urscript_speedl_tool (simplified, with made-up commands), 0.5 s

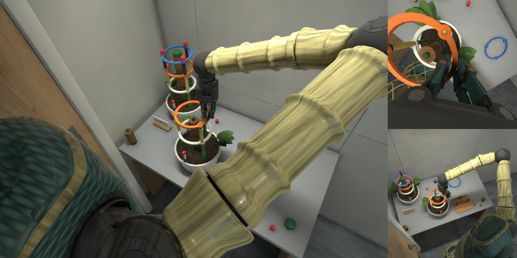R -7 701 668, 0 100 0, 100 0 -9, 16. Base. Camera 1051, -8 77 64, 100 10 0

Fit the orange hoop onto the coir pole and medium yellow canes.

speedl(in_tool([-0.001, 0.001, 0.018, 0.00, 0.00, 0.00]), a=5)
rq_move(127)
set_base([0.000, 0.000, 0.000])
